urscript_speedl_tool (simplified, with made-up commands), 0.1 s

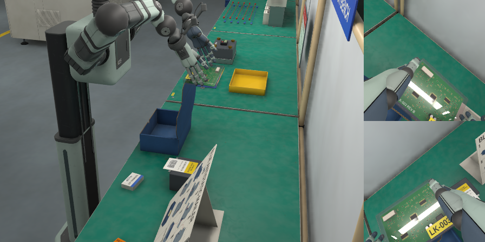R 71 514 1428, 45 46 76, 29 73 -61, 25, tips 47 87 63, 22 121 81, 4 129 85, -15 121 82. L 88 507 1487, 7 45 -89, -53 -74 -42, 25, tips 47 -87 62, 23 -121 82, 4 -129 86, -15 -122 82. Base. Camera 940, 1 47 88, 100 -2 0

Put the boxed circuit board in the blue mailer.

right: speedl(in_tool([0.000, 0.000, 0.000, 0.00, 0.00, 0.00]), a=5)
right: rq_move(223)
right: set_thumb([0.000, 0.000, 0.000])
right: set_index([0.000, 0.000, 0.000])
right: set_middle([0.000, 0.000, 0.000])
right: set_ring([0.000, 0.000, 0.000])
left: speedl(in_tool([0.000, 0.000, 0.000, 0.00, 0.00, 0.00]), a=5)
left: rq_move(181)
left: set_thumb([0.000, 0.000, 0.000])
left: set_index([0.000, 0.000, 0.000])
left: set_middle([0.000, 0.000, 0.000])
left: set_ring([0.000, 0.000, 0.000])
set_base([-0.037, 0.019, -0.01])
